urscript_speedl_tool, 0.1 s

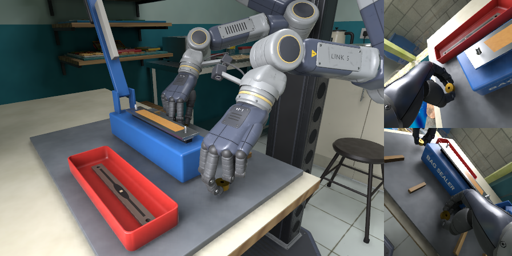R -27 248 639, 0 100 0, -50 0 -87, 18, tips 15 30 124, 24 64 125, 7 62 125, -10 40 62, -21 40 56. L 49 250 366, 0 100 0, 72 0 69, 17, tips 15 -30 124, 24 -61 125, 6 -63 125, -10 -40 61, -21 -39 55. Base. Camera 286, -1 38 93, 100 1 0

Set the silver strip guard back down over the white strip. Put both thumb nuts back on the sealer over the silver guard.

speedl(in_tool([-0.005, 0.009, -0.158, 0.01, -0.01, -0.22]), a=5) # right
rq_move(248) # right
set_thumb([0.002, 0.010, -0.006]) # right
set_index([0.000, 0.000, 0.000]) # right
set_middle([0.000, 0.000, 0.000]) # right
set_ring([0.001, 0.000, -0.015]) # right
set_little([0.000, 0.000, 0.000]) # right
speedl(in_tool([0.005, -0.001, -0.149, 0.00, 0.00, -0.04]), a=5) # left
rq_move(248) # left
set_thumb([0.000, 0.000, 0.000]) # left
set_index([0.000, 0.000, 0.000]) # left
set_middle([0.000, 0.000, 0.000]) # left
set_ring([0.000, 0.000, 0.000]) # left
set_little([-0.003, -0.001, -0.012]) # left
set_base([0.000, 0.000, 0.00])
